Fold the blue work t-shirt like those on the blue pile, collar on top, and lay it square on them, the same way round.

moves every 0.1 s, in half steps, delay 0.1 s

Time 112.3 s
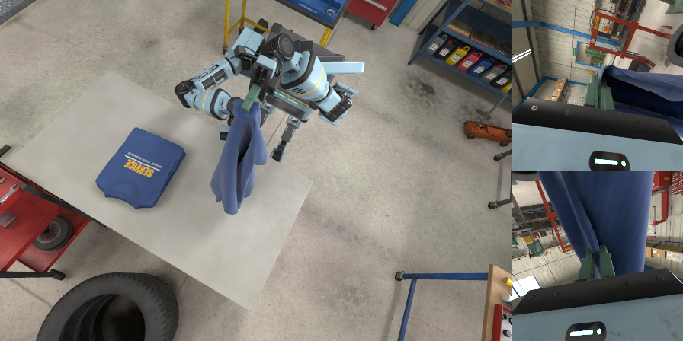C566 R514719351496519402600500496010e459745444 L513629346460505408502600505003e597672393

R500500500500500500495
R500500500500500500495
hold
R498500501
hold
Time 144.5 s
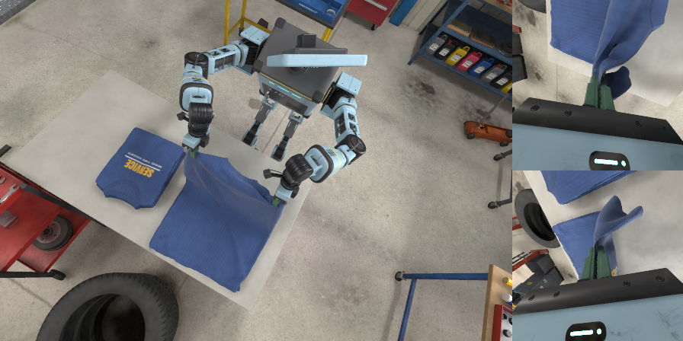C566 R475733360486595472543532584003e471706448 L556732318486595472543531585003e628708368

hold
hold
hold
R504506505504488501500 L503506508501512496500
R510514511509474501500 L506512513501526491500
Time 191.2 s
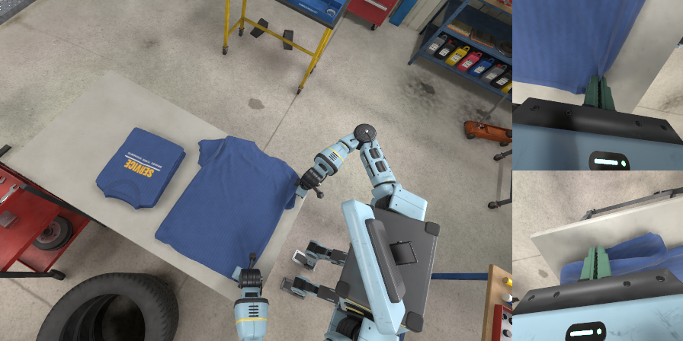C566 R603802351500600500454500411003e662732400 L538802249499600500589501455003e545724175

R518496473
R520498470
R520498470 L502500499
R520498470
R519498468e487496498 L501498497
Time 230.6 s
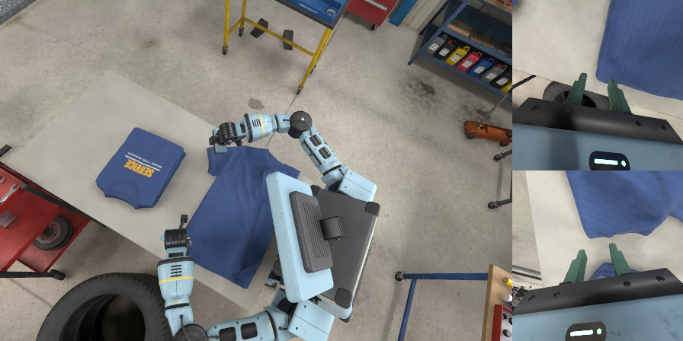C566 R490784397468594512521519404041e583727404 L464784283489599505589512455039e490717206

R495514510507470483500 L499516509498502494500
R495514510505470484500 L498516507498500494500
R494516506504470486500 L497516505497500497500
R493514504501470489500 L498516501497500497500
R494516502498468488500 L500516500499500496500
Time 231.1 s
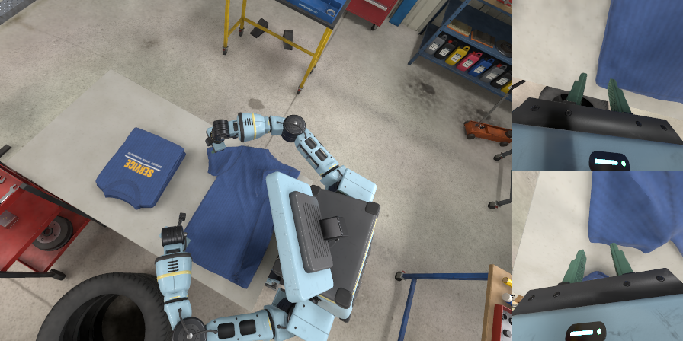C566 R488788400479597510549519415044e577728399 L464789285493600503589508455039e489719210

R493516504498468488500 L499516498499500496500
R493516504500468487500 L500516500499500496500
R493516504498468488500 L500516500497500497500
R493516504498468488500 L500514500497500497500
R493516504499470490500 L499514498499500496500
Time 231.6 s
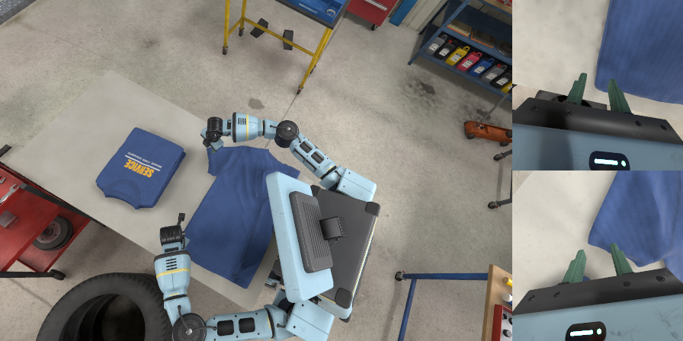C566 R486793401489599503576510436044e568732391 L464793285497600501589503454039e488722212

R493516504501468489500 L497516499499500496500
R494514506501470489500 L500516500499500496500
R497508503499482492500
hold
hold
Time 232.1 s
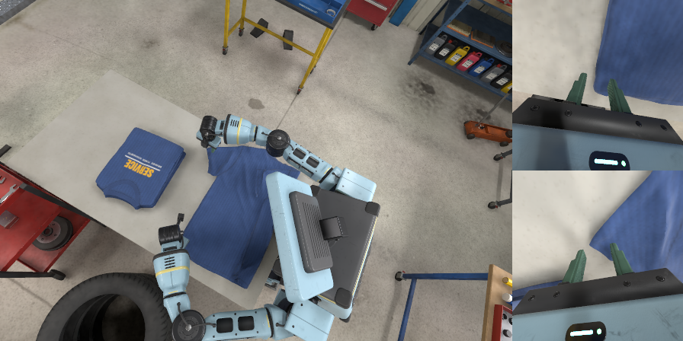C566 R485796402497600501589503454044e561734383 L464796285500600500589500454039e488723213

hold
R501512502 L497512499
R501524504 L499526498e499502504
R501532504 L502532499e498510507
R501528504 L502526499e499514503
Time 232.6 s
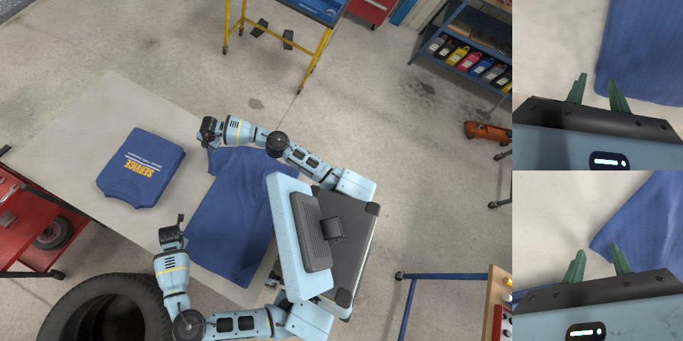C566 R485799402498600501589503454044e561736382 L463799285500600500589500454039e488724214

R501520502 L500520500e498510507
R501512502 L500514500
R500510500 L500510500
R502512499500500500494 L500510500500500500495
L502510499
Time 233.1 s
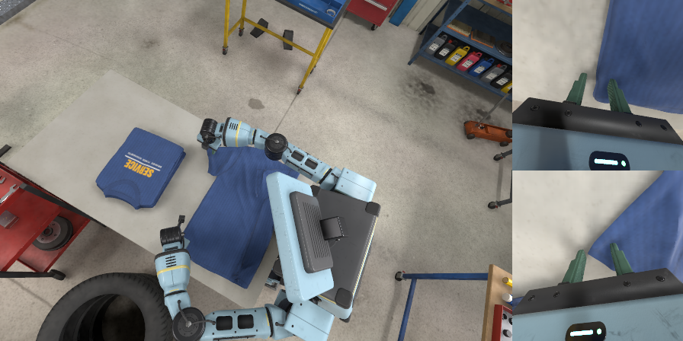C566 R485803403497600501589503454044e560738381 L464803285500600500589500454038e488726214

R504512499499498498490 L504508499500500500490
R504512499 L504508499
R504512499499500498495 L504508499500500500495
R506512498
R504512499499500498494 L503508497500500500496
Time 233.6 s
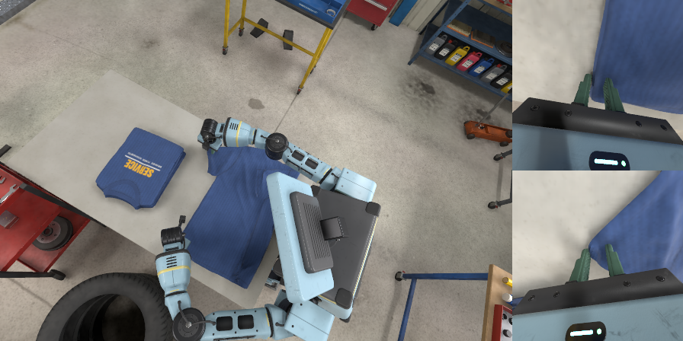C566 R486803402499600501589501455027e561738382 L465804285500600500589500454023e488726214

R506510498
R504510499499500498495 L503508497500500500495
R506510498 L505508496
R504510499500500500494 L503508497500500500496
R506510498499500498500 L503508497
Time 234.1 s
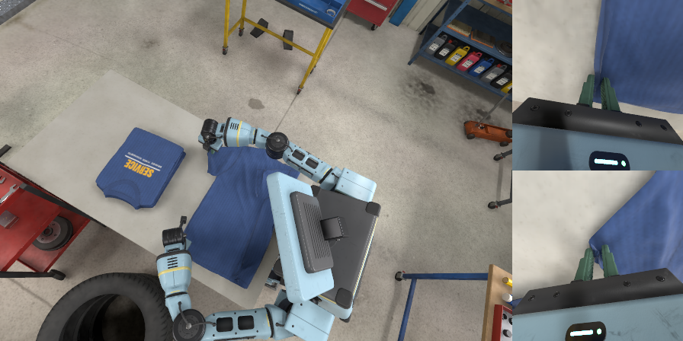C566 R487803402500600500589500455016e561738383 L465804284500600501589501454014e488726213

R506510498499500498497 L504508499497500499497
R506510498 L505506496
R506510498499500498495 L504506499500500500495
R506510498 L503506497
R506510498 L503506497
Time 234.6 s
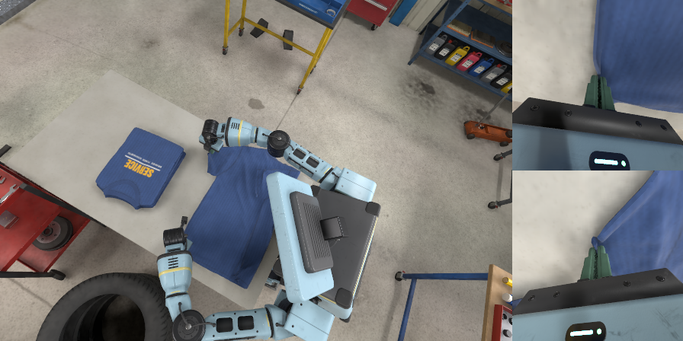C566 R489803401501600500589499455003e563738385 L467804284500600500589500454002e488726213

R506510498499500498500
hold
hold
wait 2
R504494499 L502498499
R506478498500500500500 L504488499
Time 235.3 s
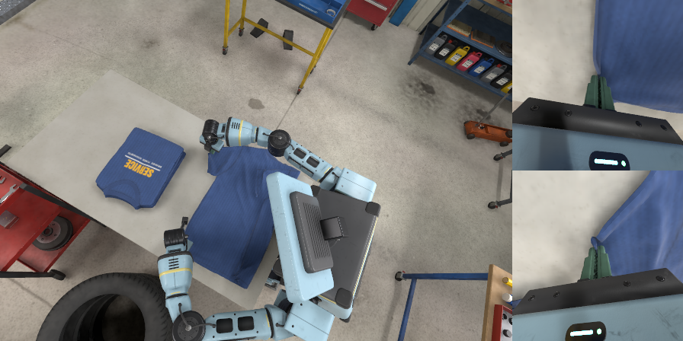C566 R489803401501600500589499455003e563738385 L467804283500600500589500454002e488726212

R506466498501500502500 L504480499
R507462496501500504500 L504478499
R516460492 L505480496
R526462489 L509480495
R530462488e534470533 L511480496
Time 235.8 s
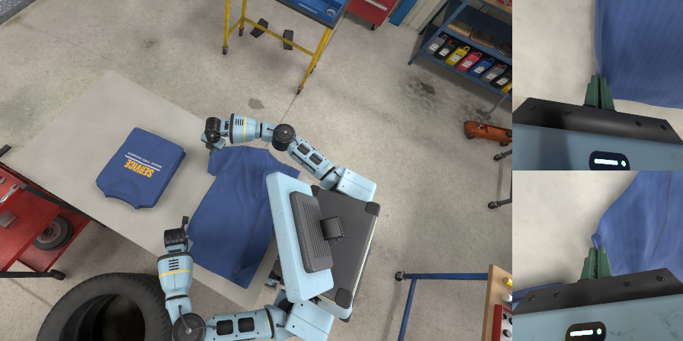C566 R492795399500600500589500455003e568733392 L468799283500600500589500454002e488723211

R533462485 L511480496
R540464482 L515482493
R549468477 L518482492
R555470475 L520484491
R557470475 L520486491
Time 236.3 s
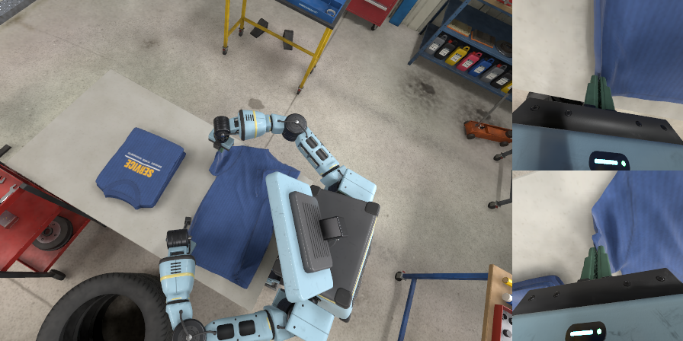C566 R503785394499600500589501455003e582725403 L472793281500600500589500454002e489720207

R564476472 L521488489
R570480468 L525490487
R575482466 L527490487
R575484466e556486523 L528492489e503488484
R575492466 L527496487e504488486
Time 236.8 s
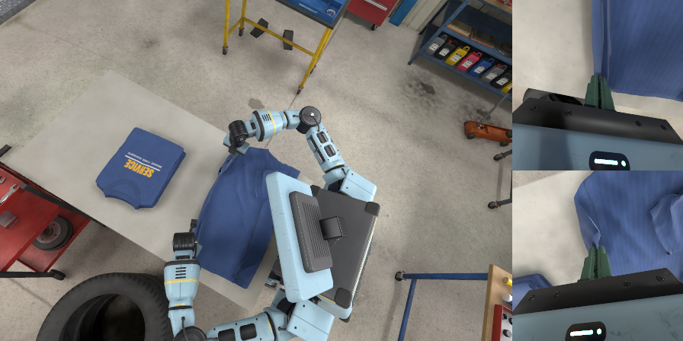C566 R520779387499600500589501455003e594723409 L478791278499600500589500454002e490719203

R576500464 L527500487
R577506466 L527502487
R575506466 L525502487
R568512469 L523506488
R561518473 L522510490
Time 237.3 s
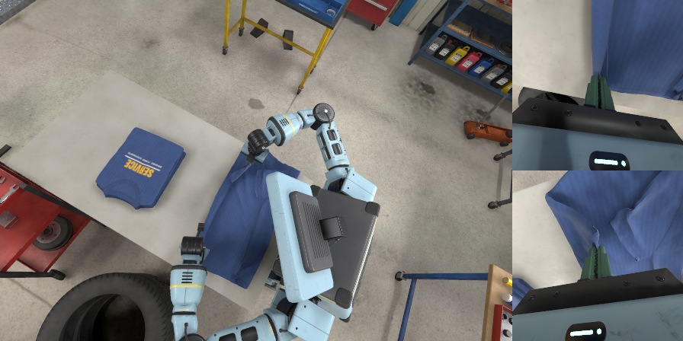C566 R540779378500600500589500455003e609722414 L485790274499600500589501454002e491718199

R559522474 L520512491
R557522475e534506506 L520512491
R547526478500500500500e529504505 L518514492
R539528483 L515516493
R533530485 L511516494
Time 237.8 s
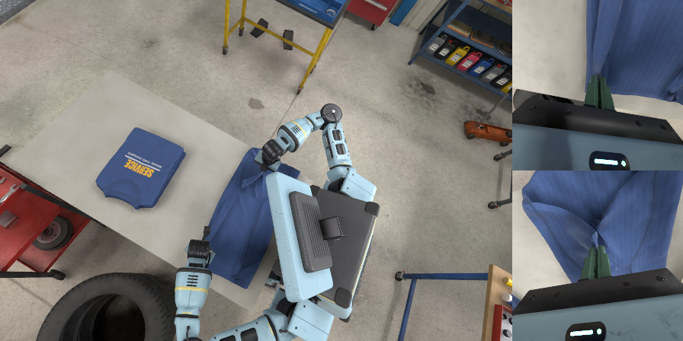C566 R555784371500600500589500455003e618724416 L490793272499600500589500454002e492720197

R531532485 L511518494
R524534490 L509516495
R516534492 L506518498
R511534494 L504518499
R509532495 L504518499
